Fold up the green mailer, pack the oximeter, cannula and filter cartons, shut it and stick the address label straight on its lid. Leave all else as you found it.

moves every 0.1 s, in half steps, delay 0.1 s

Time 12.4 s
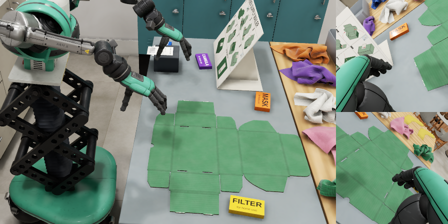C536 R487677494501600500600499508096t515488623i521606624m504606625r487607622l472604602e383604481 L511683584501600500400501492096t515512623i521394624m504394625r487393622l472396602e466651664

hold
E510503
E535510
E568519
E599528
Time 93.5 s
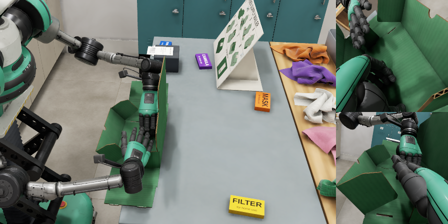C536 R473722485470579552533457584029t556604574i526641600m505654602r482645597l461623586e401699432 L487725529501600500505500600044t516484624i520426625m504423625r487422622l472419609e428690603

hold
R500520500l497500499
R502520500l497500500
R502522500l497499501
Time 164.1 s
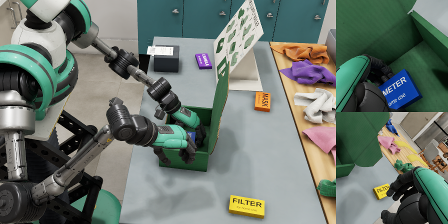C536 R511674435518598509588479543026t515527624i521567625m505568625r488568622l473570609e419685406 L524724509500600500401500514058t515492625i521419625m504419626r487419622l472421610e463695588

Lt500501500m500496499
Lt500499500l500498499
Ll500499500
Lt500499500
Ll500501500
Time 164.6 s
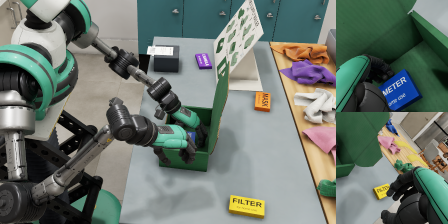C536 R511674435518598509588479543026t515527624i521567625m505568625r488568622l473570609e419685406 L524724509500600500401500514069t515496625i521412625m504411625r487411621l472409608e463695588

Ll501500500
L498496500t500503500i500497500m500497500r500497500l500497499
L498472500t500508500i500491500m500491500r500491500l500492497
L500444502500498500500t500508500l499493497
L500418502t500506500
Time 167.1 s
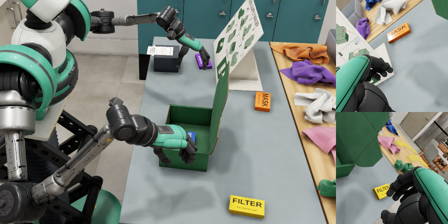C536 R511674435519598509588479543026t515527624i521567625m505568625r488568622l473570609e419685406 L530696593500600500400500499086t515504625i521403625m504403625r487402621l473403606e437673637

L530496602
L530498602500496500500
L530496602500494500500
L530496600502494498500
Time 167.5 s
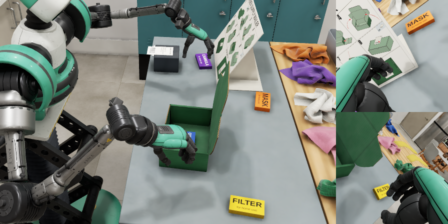C536 R511674435519598509588479543026t515527624i521567625m505568625r488568622l473570609e419685406 L536695615499600500400499495086t515504625i521403625m504403625r487402621l473403606e434668640

L530496600502494498500
L530496600500494500500
L532496600500494500500
L531498600
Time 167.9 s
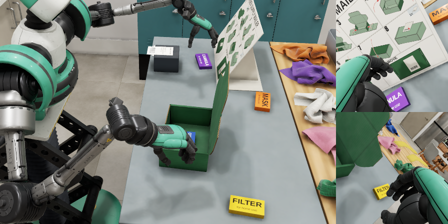C536 R511674435519598509588479543026t515527624i521567625m505568625r488568622l473570609e419685406 L543694636500600499400500491086t515504625i521403625m504403625r487402621l473403606e437667639

L529498594502496500500
L518498557
L505498520502498498500
hold
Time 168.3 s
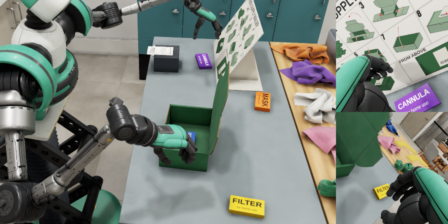C536 R511674435518598509588479543026t515527624i521567625m505568625r488568622l473570609e419685406 L548694654499600499401499488086t515504625i521403625m504403625r487402621l473403606e445666637

hold
L500542500t500498500i500503500m500503500r500503500l500503501
L500584502t500496500i500505500m500505500r500505500
L500602500t500496500
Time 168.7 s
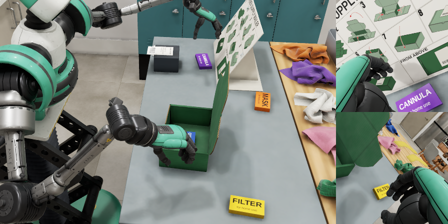C536 R511673435519598509588479543026t515527624i521567625m505568625r488568622l473570609e419685406 L548696655501600500401501488086t515504625i521403625m504403625r487402621l473404606e444667637

L500592502500502500500t500498500i501500500m500501500
L498578500t500496500i500503500m500502500l499497499
L498564498t500499500i500501500m500501500
L498550498t500497500i500503500m500502500
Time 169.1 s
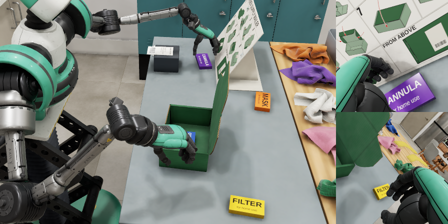C536 R511674435518598509588479543026t515527624i521567625m505568625r488568622l473570609e419685406 L548716655500600500401500489078t515500625i521407625m504407625r487407621l474409608e443673634

L500540500t500501500i500499500m500500501
L500524500
Lt500501500m500499500
hold
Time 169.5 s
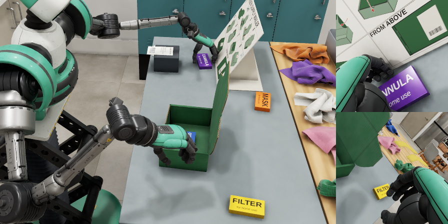C536 R511674435519598509588479543026t515527624i521567625m505568625r488568622l473570609e419685406 L548725655500600500401500489075t515499625i521408625m504408626r487407621l473406608e443676632

hold
Lt500496500i500505500m500505500r500505500l500505502
hold
Li500505500m500505500r500505500
Lt500497500i500505500m500505500r500505500l500504500
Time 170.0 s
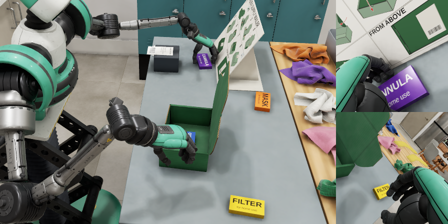C536 R511674435518598509588479543026t515527624i521567625m505568625r488568622l473570609e419685406 L548725655500600500401500489070t515496625i521411625m504411625r487410621l473410609e443676632

Lt500497500i500505500m500505500r500505500
Lt500497500i500505500m500505500r500505500l500503500
Lt500497500i500505500m500505500r500505500l499504500
Lt500496500i500505500m500505500r500505500l500505500
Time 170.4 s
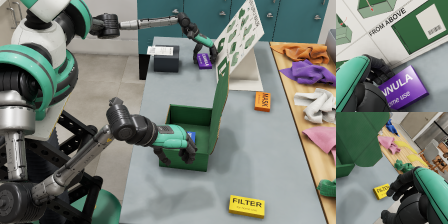C536 R511674435518598509588479543026t515527624i521567625m505568625r488568622l473570609e419685406 L548725655500600500401500489061t515493625i521417625m504417625r487416621l473414609e443676632

Li500505500m500505500r500505500l500504500
Lt500501500i500505500m500505500r500505500l500504500
Lt500497500i500501500m500501500r500505500l500505500
Lt500490500i500503500
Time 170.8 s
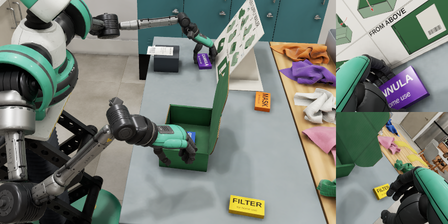C536 R511674435518598509588479543026t515527624i521567625m505568625r488568622l473570609e419685406 L548725655500600500401500489055t515492625i521422625m504422626r487422622l473420609e443676632

Lt500483498i500504499m500500499r500501500
Li500505499m500502499r500502500
Lt500484498i500508499m500505499l500502500
Lt499486499i500510499m500506499
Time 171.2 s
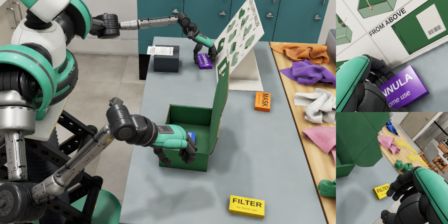C536 R511674435518598509588479543026t515527624i521567625m505568625r488568622l473570609e419685406 L548725655500600500401500489053t516489624i521421625m504421625r487422622l473424609e443676632

hold
hold
R502492504502502496500 L500478500i500508499
R506482506503504492500 L500454500
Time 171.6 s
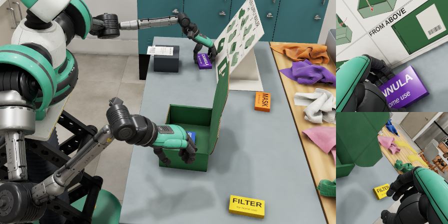C536 R511674435518598509588479543026t515527624i521567625m505568625r488568622l473570609e419685406 L548725655500600500401500489052t516490624i521422625m504422625r487423622l473425609e443676632

R509478507503504490500 L500428500
R507478508503502490500 L500414498e501466516
R507478508503502490500 L500404494
R508478505505504490500 L495408484500502500500
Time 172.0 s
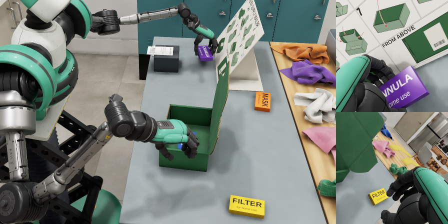C536 R513670436525596511587473541026t515527624i521567625m505568625r488568622l473570609e420686407 L548712655500600500401500489052t515490624i521422625m504422625r487423622l473425609e442672635

R509480507505504490500 L487436455500504502500
R509480507503504490500 L479464427500506502500
R509480507503502490500 L471486406500510500500
R507480508503502490500e509510509 L468496398500510500500
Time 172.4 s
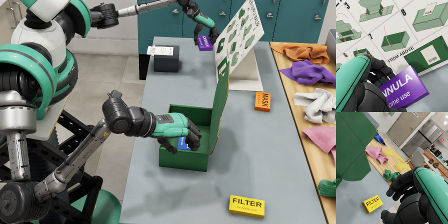C536 R515665438532594513586465537026t515527624i521567625m505568625r488568622l473570609e421687408 L546698646500600501400500492052t515490624i521422625m504422625r487423622l473425609e440667638

R507478508503504490500 L468500392498510500500
R509478507503504490500 L468500392498510500500
R509480507503502490500 L470498392498510500500
R509480507503502490500 L470500392500510502500
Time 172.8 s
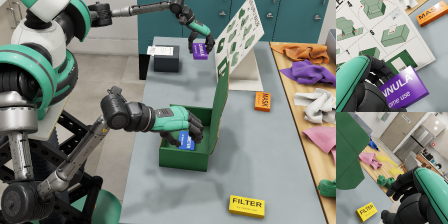C536 R517661439539591514584458534026t515527624i521567625m505568625r488568622l473570609e423688409 L539697624500600501400500499052t515490624i521422625m504422625r487423622l473425609e434667640

R509480507505504490500 L468500392500512502500
R509480507505504490500 L468498392498512500500t499484498r501503499
R507480508503504490500 L468498394498510500500
R507478508503504490500 L470498394500510500500
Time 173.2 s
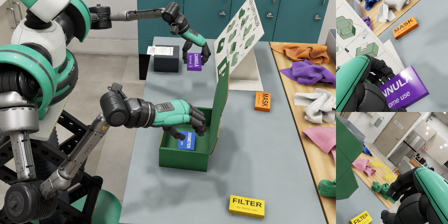C536 R519656441546587516582451531026t515527624i521567625m505568625r488568622l473570609e424689411 L533697601500600501400500507052t515490624i521422625m504422625r487423622l473425609e434670639

R509478507503502490500 L470498394500510500500
R509480507503502490500 L470500392498510500500
R509480507503504490500 L470500392498512500500
R509480507505504490500 L468498392500512500500
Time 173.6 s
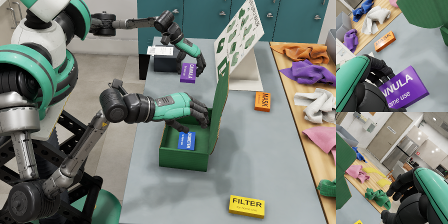C536 R521652443553583517578445528026t515527624i521567625m505568625r488568622l473570609e425689412 L526697578500600501401500514052t515490624i521422625m504422625r488423621l473425609e440676633

R509480507505502490500 L468498394500510500500
R509480507503502490500 L472498394498510502500
R509480507503504490500 L476498391498510502500
R509480507503504490500 L482498391500512500500
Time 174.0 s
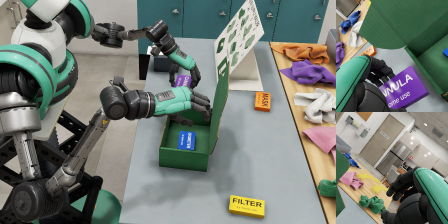C536 R523648444559579518575438525026t515527624i521567625m505568625r488568622l473570609e427690413 L520697555500600500402500521052t515490624i521422625m504422625r488423621l473425609e449684623

R509480507503504490500 L490500390500512500500
R507478508503502490500 L496500390500510500500
R507480508505502490500 L502498390500510500500
R509480507505504490500 L508498389500510500500
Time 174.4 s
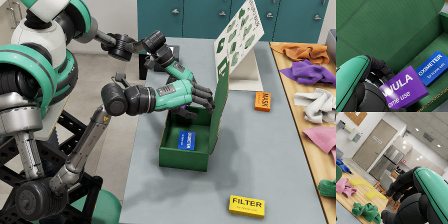C536 R525643446565574518571432521026t515527624i521567625m505568625r488568622l473570609e429691415 L518697532500600501404499529052t515490624i521422625m504422625r488423621l473425609e461688607

R509480507503504490500 L508498389498510500500
R509478507503502490500 L508498389498510498500
R509480507503502490500 L508498389498510498500
R507482508503504490500 L508500397500510498500t500484499e533474427
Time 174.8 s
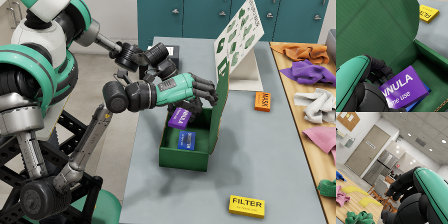C536 R527639447571568518566427518026t515527624i521567625m505568625r488568622l473570609e431692416 L519697508500600501407499536052t515490624i521422625m504422625r488423621l473425609e470688588

R504488506 L505500435e523476460
L502498478498502500500e509488489
R500498502
hold
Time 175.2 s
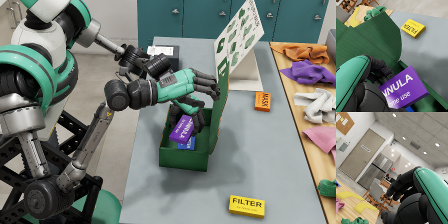C536 R529636448574565518563424515026t515527624i521567625m505568625r488568622l473570609e433692418 L520697494500600501408500540052t515490624i521422625m504422625r488423621l473425609e474684577

L500500502
hold
B500498505
B500491519
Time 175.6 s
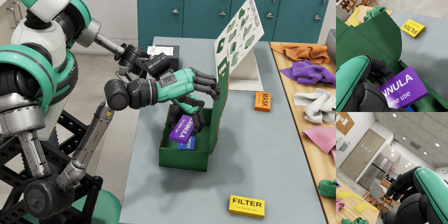C536 R529636448574565518563424515026t515527624i521567625m505568625r488568622l473570609e433692418 L520697494500600500408500540052t515490624i521422625m504422625r488423621l473425609e474684578

B500483536
B500478546
B500480543
B500486530
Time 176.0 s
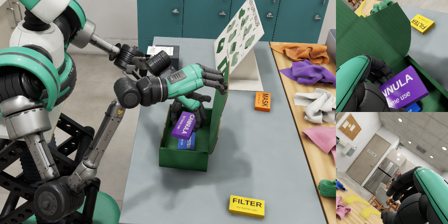C536 R534636455572565525561424521026t515527624i521567625m505568625r488568622l473570609e441692415 L522697500500600500405500532052t515490624i521422625m504422625r488423621l473425609e468684579

B500493515
B499492517
B499486532
B499479546
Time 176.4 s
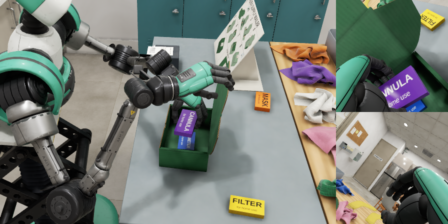C536 R538636460570565529560424525026t515527624i521567625m505568625r488568622l473570609e448692414 L523697503500600500403500525052t515490624i521422625m504422625r488423621l473425609e464684578

B499478545
B499484532
hold
hold
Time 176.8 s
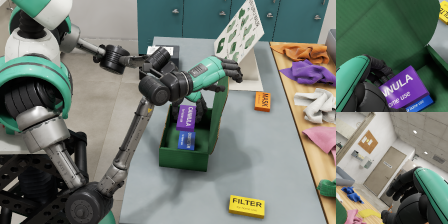C536 R544636467566565538556424532026t515527624i521567625m505568625r488568622l473570609e459692412 L523697509500600501401500513052t515490624i521422625m504422625r488423621l473425609e455684578

hold
Lt501484498i499508499r500503500
hold
hold
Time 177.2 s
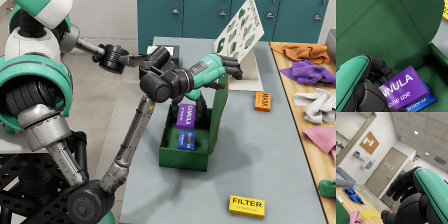C536 R543636469566565538556424532026t515527624i521567625m505568625r488568622l473570609e460692413 L523697511500600500401500513052t515490624i521422625m504422625r488423621l473425609e455684578

hold
hold
hold
hold
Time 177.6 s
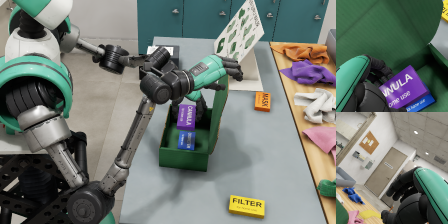C536 R544636469566565538556424532026t515527624i521567625m505568625r488568622l473570609e460692412 L523697510500600500401500513052t516490624i520422625m504422625r487423622l473425609e455684578

L505526497
L508552493
L505572495
L502572498t499485499i500508499m501504500
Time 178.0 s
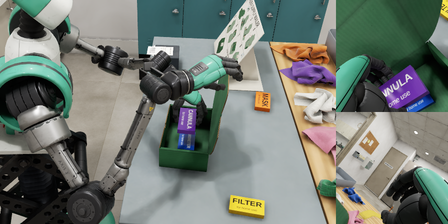C536 R544636469566565538556424532026t515527624i521567625m505568625r488568622l473570609e460692412 L524703510500600500401500513052t516490624i520422625m504422625r487423622l473425609e454686578

L500564500
L500546500
L500534500
L498526500
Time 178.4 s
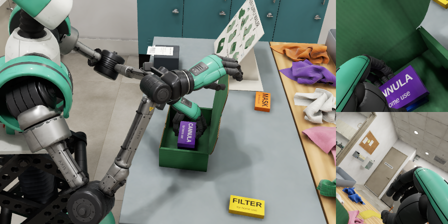C536 R544636469566565538556424532026t515527624i521567625m505568625r488568622l473570609e460692412 L524716509500600500401500513052t516490624i521422625m504422626r487423622l473425609e450690578

L498514500
hold
hold
Lt499488499i500506499m500503499r500502499
Lt500496500i500502500m500501500r500501500
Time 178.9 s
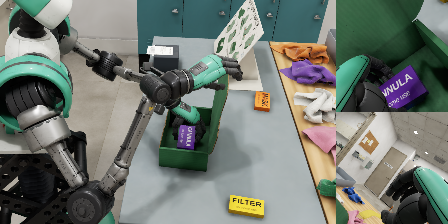C536 R544636469566565538556424532026t515527624i521567625m505568625r488568622l473570609e460692412 L524720509500600500401500513052t516490624i521422625m504422626r487423622l473425609e449692578

Lt500501500i500499500m500499500r500499500l500499500
Lt500501500i500499500m500499500r500499500l500498500
Lt500501500i500498500m500498500r500498500l500497500
Lt500502500i500498500m500497500r500497500l500497500
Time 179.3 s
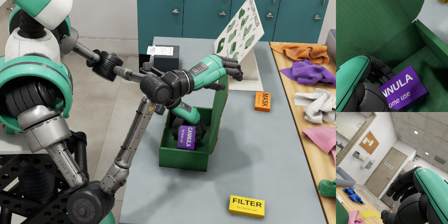C536 R544636469566565538556424532026t515527624i521567625m505568625r488568622l473570609e460692412 L524720509500600500401500513056t516492624i521421625m504421626r487422622l473425609e449692578

Lt500505500i500493500m500493500r500493500l500493500
Lt500506500i500492500m500491500r500490500l500487499
Lt499503500i500493500l500488499
Lt499500500
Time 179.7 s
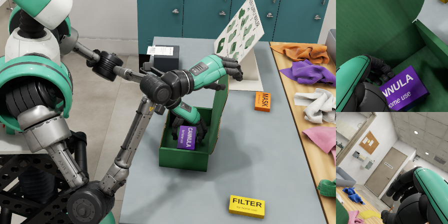C536 R544636469566565538556424532026t515527624i521567625m505568625r488568622l473570609e460692412 L524719509500600500401500513066t516496625i521415625m504415626r487415622l473417609e449691578

Lt499498500
hold
Lt500499500l500501501
hold
Ll499500500
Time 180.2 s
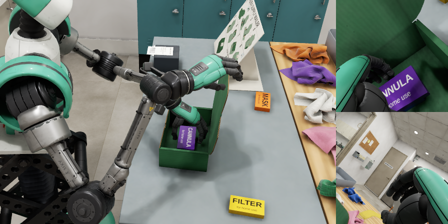C536 R544636469566565538556424532026t515527624i521567625m505568625r488568622l473570609e460692412 L524719509500600500401500513069t515495625i521412625m504411626r487411622l473409609e449691578

R500502498498498502500t500496500i500503500m499503500r500503500l500503500 L500496502l500499500
R508520491493492505500t500491500i500509500m499509500r500509500l500509500 L500472502
R516536483486486509500t500486500i500514500m500514500r500513500l500513500 L500442502
R519546475483482513500t500483500i500517500m500517500r500515500l500517500 L500418502500502498500e524472503
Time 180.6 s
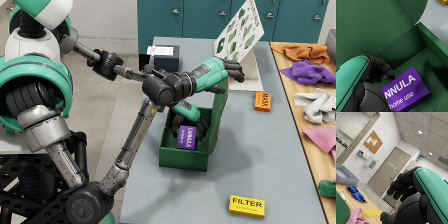C536 R545639468563568538556426537036t515521624i521573625m504573625r487573622l473575609e459691411 L524716510500600500401500513069t515495625i521412625m504411626r487411622l473409609e449691578

R519546475483480515500t500482500i500518500m500518500r500517500l500513499 L498412508e525468507
R519546477483480515500t500482500i500517500m500517500r500517500l500512497 L491422533498502498500
R519546477481480512500r500513500l500509496 L482440557498504498500
R519546477481482512500l500507497 L475456583499504496500
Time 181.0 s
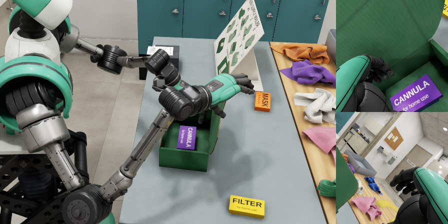C536 R548649462550578537557438554080t515500625i521595625m504594626r487594622l473590609e459687406 L523699514502600500401502515069t515495625i521411625m504411626r487411622l473409608e453686580

R519546479483482513500l499507497 L470468594499506496500
R519546479483482513500 L469474600499506496500
R519548477483480513500 L471474600499506494500
R521546478481480512500 L471474600499504494500
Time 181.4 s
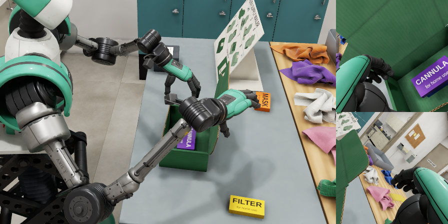C536 R552660458538587532553451569087t515496624i521597625m504598626r487598622l473596607e461683404 L517692534506600499402506519069t515495625i521411625m504411626r487411622l473409608e444685595

R521548478481482514500 L469474600499504496500e431478577
R519548477481482514500 L468472602499506496500
R519546479483482513500 L468472602497506493500
R519546479483482513500 L469474600497504493500
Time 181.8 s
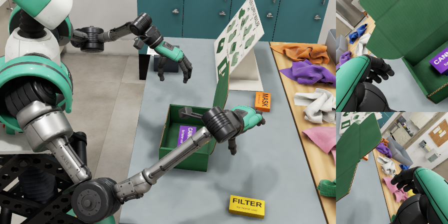C536 R556671453525594525546466582087t515496624i521597625m504598626r487598622l473597606e466678404 L511686555510599497403511522069t515495625i521411625m504411626r487411622l473409608e429681611

R519548479483482513500 L471474600499504496500
R521548478481480512500 L471474600499506496500
R521548478481480512500 L471474600499506494500
R519546479481482512500 L468474602499504494500
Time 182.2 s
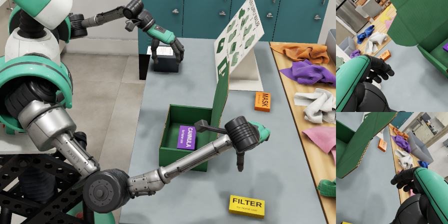C536 R559681448513598515536481591087t515496624i521597625m504598626r487598622l473597606e472674407 L504680576515599495405515526069t515495625i521411625m504411626r487411622l473409608e410673623

R519548479481482512500 L468472602499504494500e419462516
R521548480483482513500 L469472600497504493500e440504496
R519546479483482511500 L472476594497504495500e464532484
R511526488489488506500 L481486561e482524488
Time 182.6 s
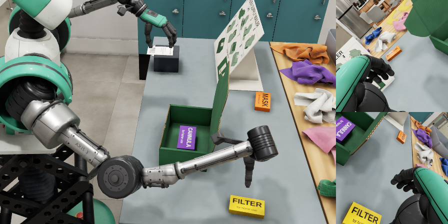C536 R563692443502600504524496597087t515496624i521597625m504598626r487598622l473597606e480668413 L498675596520598494407521529069t515495624i521411625m504411626r487411622l473409608e393666627

L491496523
R500500498
R500500498500502500500 L498498500502500500500
L500498500
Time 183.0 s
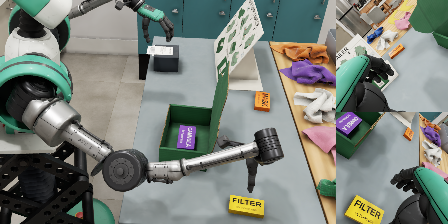C536 R564694442500600500521500598087t515496624i521597625m504598626r487598622l473597606e482666416 L496673602520598493407521530069t515495625i521411625m504411626r487411622l473409608e391669625

hold
hold
hold
R498540500500498500500t500505500i500495500m500495500r500496500l499498501
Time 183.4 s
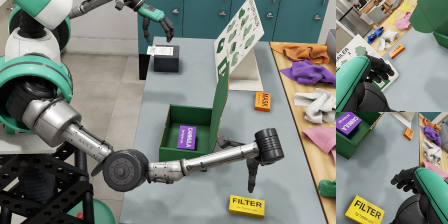C536 R564694442500600500521500598087t515496624i521598625m504598626r487598622l473597606e482666416 L496673602520598494407521530069t515495625i521411625m504411626r487411622l473409608e391669625

R496582501
R494602501500498500500t500505500r500496500
R496592501t500507501i500496501r500497500
R498578502t500501500i500499500
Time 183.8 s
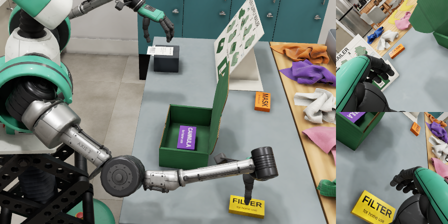C536 R563710442500600500520500598077t515501624i521593625m504593626r487594622l472594607e480671416 L496673602520598494407521530069t515495625i521411625m504411626r487411622l473409608e391669625

R500564500
R500550500
R500540500
R500522500
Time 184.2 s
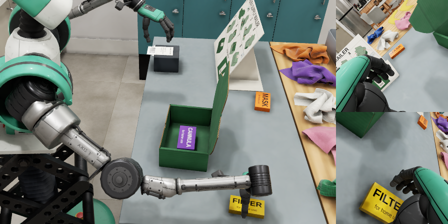C536 R563723443500600500520500598075t515502624i521592625m504593626r487593622l472594607e479675418 L496673602520598494407521530069t515495625i521411625m504411626r487411622l473409608e391669625

hold
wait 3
L500500500
Rt500505500i500494500m500495500r500495500l500495502
hold
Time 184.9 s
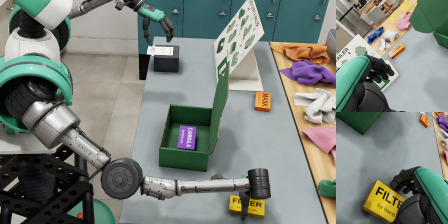C536 R563725442500600500520500598076t515502624i521592625m504593626r487593622l472594607e479676419 L496673602520598494407521530069t515495625i521411625m504411626r487411622l473409608e391669625

Rm500495500
Rt500504500i500495500m500495500r500495500l500495500
Rt500504500i500495500m500495500r500495500
Rt500504500i500495500m500495500r500495500l500496500
